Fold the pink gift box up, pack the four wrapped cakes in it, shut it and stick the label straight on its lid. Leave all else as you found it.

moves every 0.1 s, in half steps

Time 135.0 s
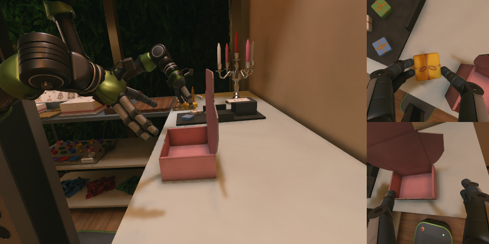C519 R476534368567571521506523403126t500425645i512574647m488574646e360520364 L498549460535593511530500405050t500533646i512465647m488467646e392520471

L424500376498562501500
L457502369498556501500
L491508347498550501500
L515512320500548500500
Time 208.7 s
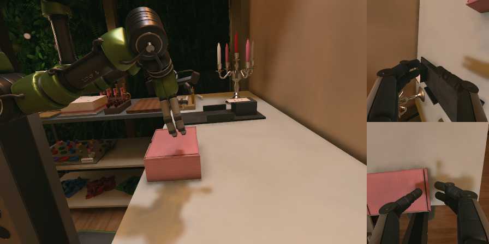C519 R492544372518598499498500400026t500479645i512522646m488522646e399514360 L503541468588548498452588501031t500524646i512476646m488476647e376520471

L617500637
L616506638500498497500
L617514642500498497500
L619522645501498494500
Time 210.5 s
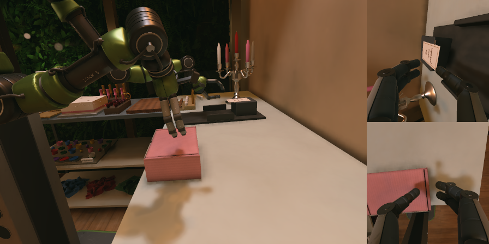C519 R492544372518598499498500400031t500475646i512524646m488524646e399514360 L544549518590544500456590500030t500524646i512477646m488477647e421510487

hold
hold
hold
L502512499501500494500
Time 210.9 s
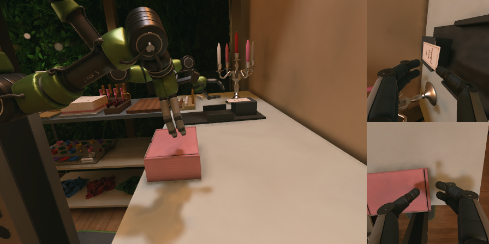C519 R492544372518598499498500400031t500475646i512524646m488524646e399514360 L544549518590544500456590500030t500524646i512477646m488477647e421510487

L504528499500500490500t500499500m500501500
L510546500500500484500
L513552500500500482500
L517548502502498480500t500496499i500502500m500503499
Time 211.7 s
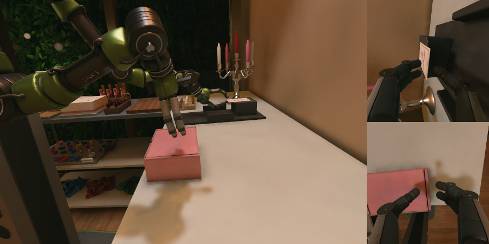C519 R492544372518598499498500400031t500475646i512524646m488524646e399514360 L551561518596527500473596500021t500519645i512480646m488481646e423509487

L524504498t500497499i500503500m500503500
L520500499t500499501
L514498499t500499500i500502500m500502500
L509498498t500495499i500504499m500504499
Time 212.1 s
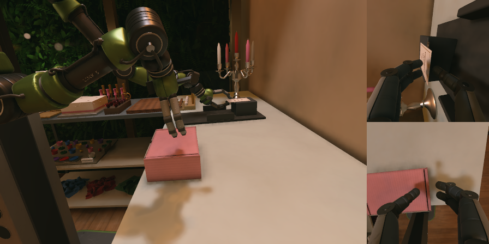C519 R492544372518598499498500400031t500475646i512524646m488524646e399514360 L555562518597526500474597500018t500517645i512481646m488483647e427506488

Lt500499500i500501500m500501500
Lt500496499i500504499m500504499
Lt500501500i500500501m500501500
Lt500497499i500503499m500503499
Lt500498501i500504501m500504501
hold
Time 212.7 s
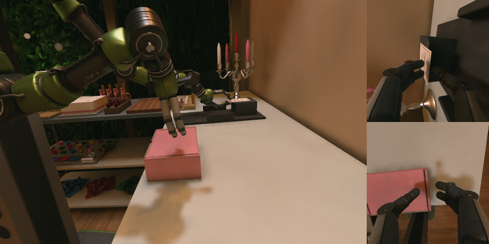C519 R492544372518598499498500400031t500475646i512524646m488524646e399514360 L556562518596526500474596500010t500513644i512485646m488487646e428506489

Lt500498501i500504501m500503501
Lt500496501i500505500m500505500
Lt500496501i500506500m500506500
Lt500495500i500506500m500506500
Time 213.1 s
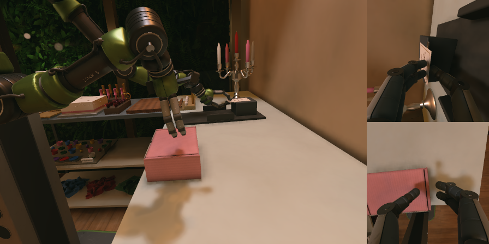C519 R492544372518598499498500400031t500475646i512524646m488524646e399514360 L556562518596526500474596500002t500510646i512490647m488491647e428506489

Li500503500m500502500
Lt500496497i500503498m500503498
L499498498t500492496i500505497m500506497
Lt500490495i500507496m500509496
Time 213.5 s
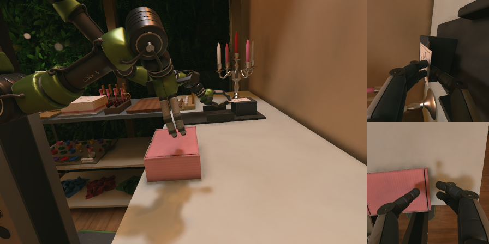C519 R492544372518598499498500400031t500475646i512524646m488524646e399514360 L556562518597526500474597500000t500508645i512493647m488493647e428506489

Lm500508496
Li500507497m500509496
hold
L497496500
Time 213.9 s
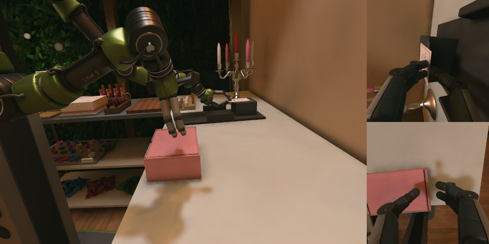C519 R492544372518598499498500400031t500475646i512524646m488524646e399514360 L556562518597526500474597500000t500507645i512493646m488493646e428506489

L499490498498500501500
L502482499498500504500
L504476499501500507500
L507470499500500513500
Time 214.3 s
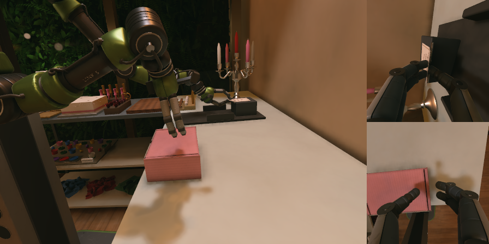C519 R492544372518598499498500400031t500475646i512524646m488524646e399514360 L556559518596529500471596500000t500506644i512493646m488494646e429506489

L507468499500500518500
L507464499501500523500
L507460499500500526500
L512456498502500527500
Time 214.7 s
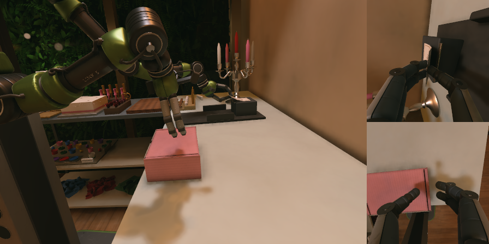C519 R492544372518598499498500400031t500475646i512524646m488524646e399514360 L558554518591541500459591500000t500506644i512493646m488494646e432503489

L514454499502500527500
L517452499499500524500
L517452499499500521500
L517454499500500516500
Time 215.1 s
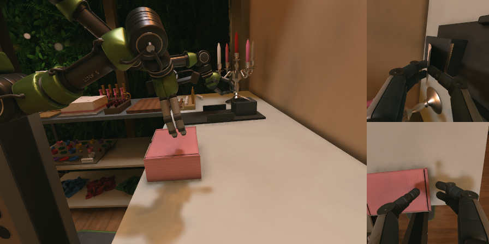C519 R492544372518598499498500400031t500475646i512524646m488524646e399514360 L561547518585553500447585500000t500506644i512493646m488494646e440497491

L514454499500500513500
L512452498
L509446498
L504446499
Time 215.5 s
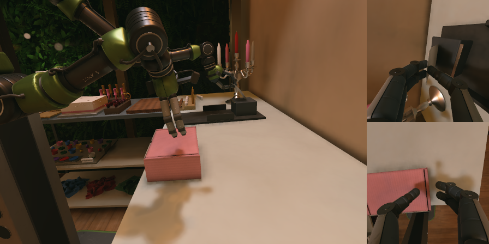C519 R492544372518598499498500400031t500475646i512524646m488524646e399514360 L563539518582557500443582500000t500506644i512493646m488494646e444493491

L502450499
L494458489
L483470476
L466480453
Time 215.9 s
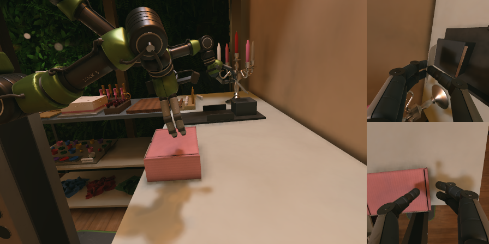C519 R492544372518598499498500400031t500475646i512524646m488524646e399514360 L562533516582557500443582500000t500506644i512493646m488494646e444493491

L449484431500500497500
L431488407
L415488386501502494500
L403490370501502494500t500493497i500508496m500509496
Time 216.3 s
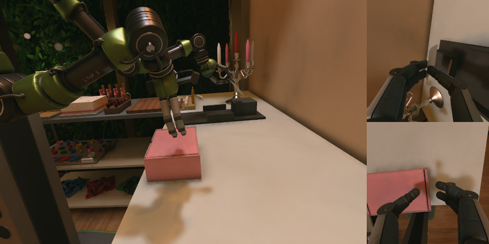C519 R492544372518598499498500400031t500475646i512524646m488524646e399514360 L551531500583556500444583500000t500506644i512493646m488494646e434503483

L395492359499502493500
L391492354
L390494353499500493500
L392496356
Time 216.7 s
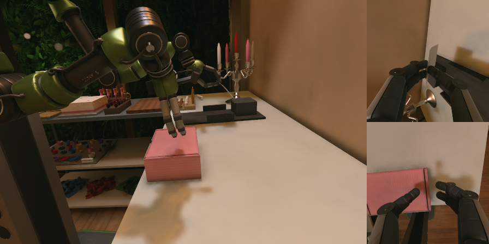C519 R492544372518598499498500400031t500475646i512524646m488524646e399514360 L533530476585553500447585500000t500506644i512494646m488494646e416514473

L397498362501502494500
L402498371499502496500
L404502374499502496500
L404506374498502494500
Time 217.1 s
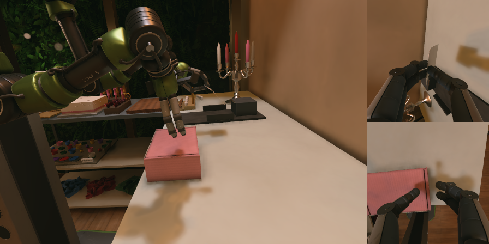C519 R492544372518598499498500400031t500475646i512524646m488524646e399514360 L517530454586550500450586500000t500506644i512494646m488494646e400518468

L402512368
L400516365499502493500
L398518363
L399520368501502494500
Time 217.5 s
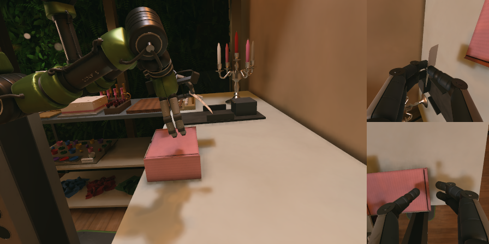C519 R492544372518598499498500400031t500475646i512524646m488524646e399514360 L501533431588547499453588501000t500506644i512494646m488494646e388520468

L403520372499502496500
L410522380499502496500
L417522389499502496500
L427520405499500496500
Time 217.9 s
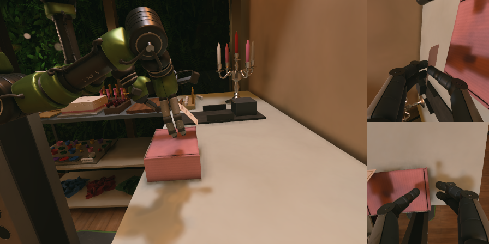C519 R492544372518598499498500400031t500475646i512524646m488524646e399514360 L486536411589545499455589501000t500506644i512494646m488494646e384520469

L439516423
L457512445
L475506469
L488502489500502500500
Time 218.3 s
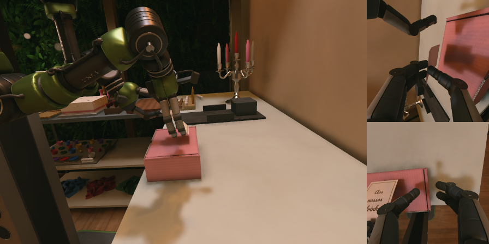C519 R492544372518598499498500400031t500475646i512524646m488524646e399514360 L479539402590544499456590500000t500506644i512494646m488494646e384520467

hold
hold
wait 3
L500500503
hold
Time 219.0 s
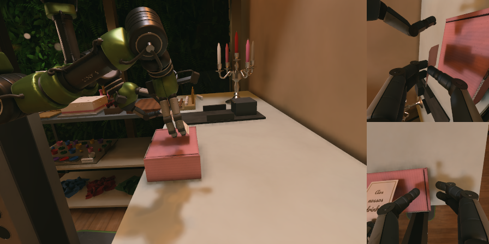C519 R492544372518598499498500400031t500475646i512524646m488524646e399514360 L479539402590544499456590501000t500506644i512494646m488494646e384520467

hold
hold
L497506503
L495514504t500494498m500510495
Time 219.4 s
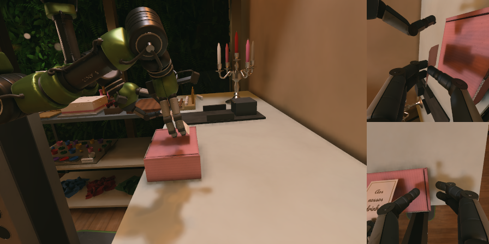C519 R492544372518598499498500400031t500475646i512524646m488524646e399514360 L479539402590544499456590501000t500506644i512494646m488494646e384520468

L494522505500502500500
L494526505
L495526504
L495524504
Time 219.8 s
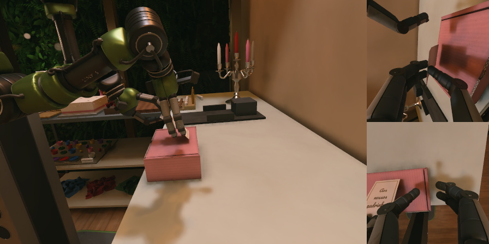C519 R492544372518598499498500400031t500475646i512524646m488524646e399514360 L479544403590544498456590501000t500507645i512494646m488494646e383520469

L496524501
R498500504501500502500 L496524501
R503506523501500507500 L493528501500500503500
R508514548500500513500 L488532502499500508500
